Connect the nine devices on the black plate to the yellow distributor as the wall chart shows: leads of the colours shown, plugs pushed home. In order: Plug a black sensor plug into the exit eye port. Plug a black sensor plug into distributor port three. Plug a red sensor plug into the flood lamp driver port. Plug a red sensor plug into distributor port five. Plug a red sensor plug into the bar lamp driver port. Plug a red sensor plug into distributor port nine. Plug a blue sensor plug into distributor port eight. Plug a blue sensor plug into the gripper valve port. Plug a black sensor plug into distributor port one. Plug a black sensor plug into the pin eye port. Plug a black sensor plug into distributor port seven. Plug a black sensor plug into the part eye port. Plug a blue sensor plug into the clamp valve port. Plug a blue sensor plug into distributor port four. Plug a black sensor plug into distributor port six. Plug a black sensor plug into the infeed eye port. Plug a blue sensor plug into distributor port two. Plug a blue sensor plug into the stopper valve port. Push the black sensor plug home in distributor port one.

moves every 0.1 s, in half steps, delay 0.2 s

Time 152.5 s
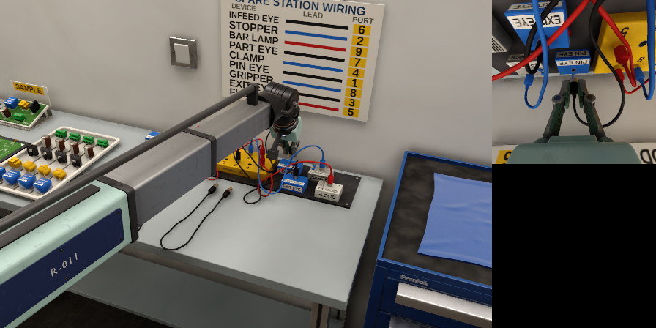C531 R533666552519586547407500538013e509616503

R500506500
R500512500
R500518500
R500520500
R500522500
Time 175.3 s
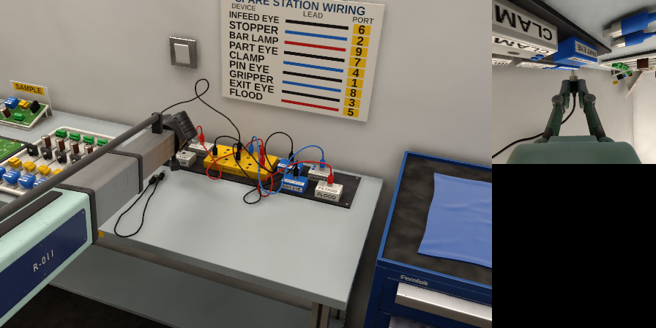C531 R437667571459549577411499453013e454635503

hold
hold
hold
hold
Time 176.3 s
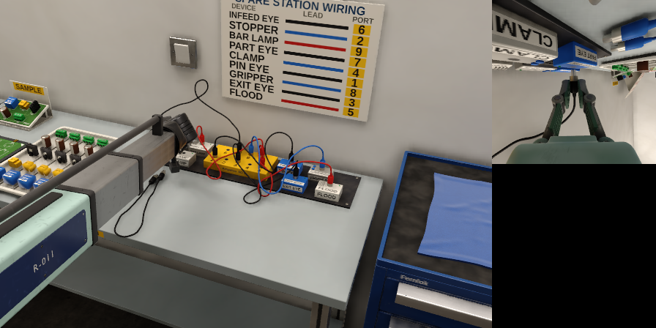C531 R437670571459549577411499453013e454637503

R500512500
R500510500
hold
hold
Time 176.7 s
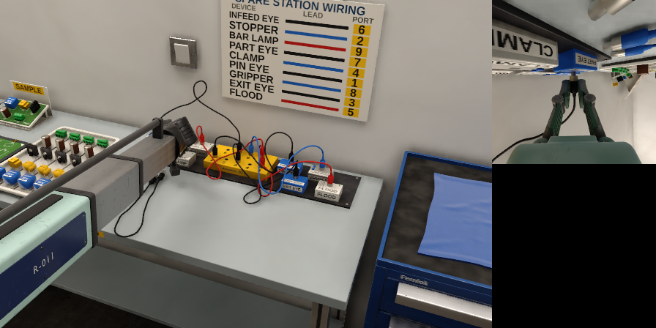C531 R437671570459549577411499454013e454639503

hold
R500506500
R500510500
R500518500
R500524500
R500524500
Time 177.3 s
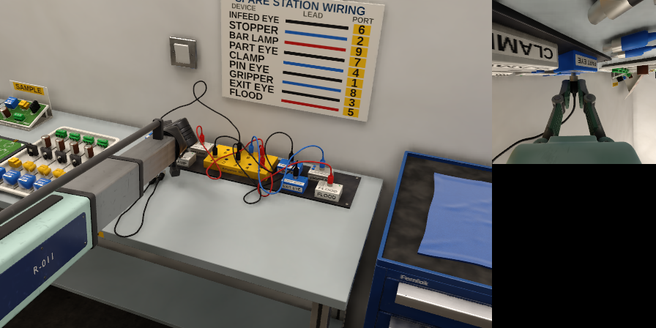C531 R437671570459548577411499454013e454639503

hold
hold
hold
R500508500
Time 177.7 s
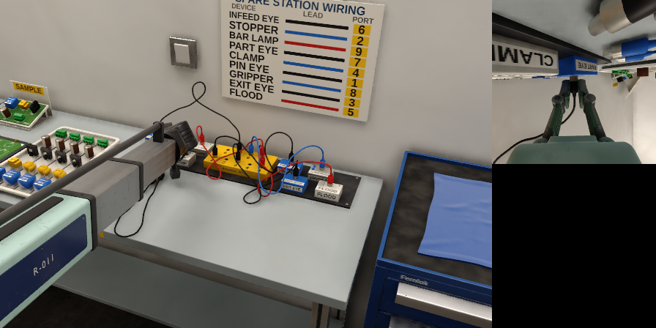C531 R437673570459548578411499454013e454641503

R500502500
R500498500
R500496500
hold
hold
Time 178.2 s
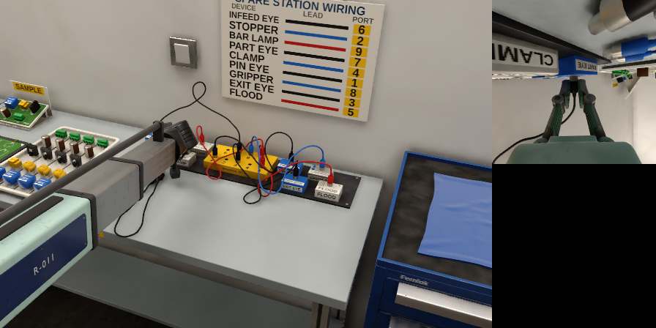C531 R437673570459549577411499454013e454640503

R500500500
R500504500
hold
R500506500
hold
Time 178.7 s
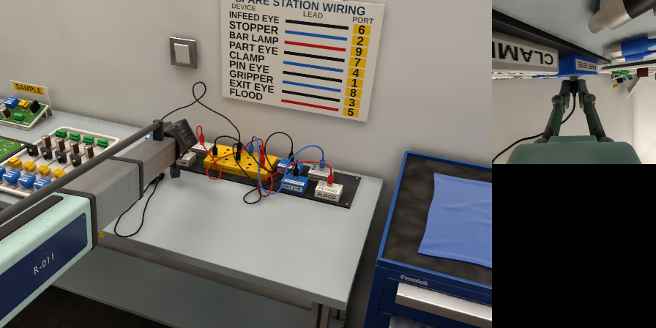C531 R437673570459549577412499453013e454640503

hold
R500506500500500500514
hold
hold
hold
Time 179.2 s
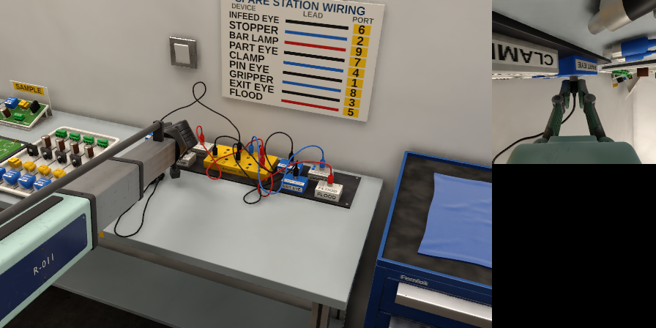C531 R437673570459549577411499454013e454640503

hold
hold
hold
hold
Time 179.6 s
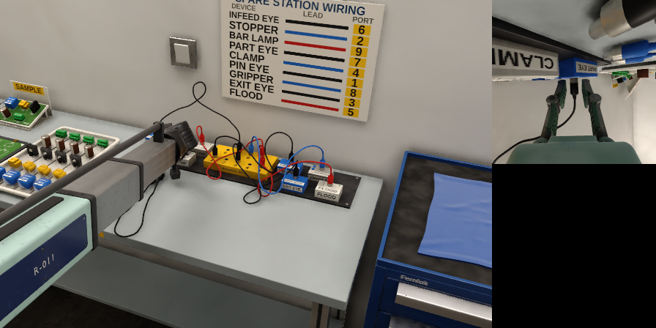C531 R437673570459549577411499454027e454641503

R502482496
R506460490
R509428483
R512404477502498495500
R513394474512494473500
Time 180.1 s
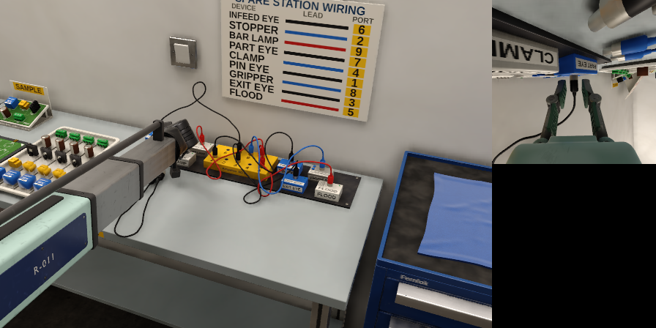C531 R438670570459549577411499454028e455636502

R510400473525488447500
R504418475534482421500
R500432475537478408500
R491448473533476401500
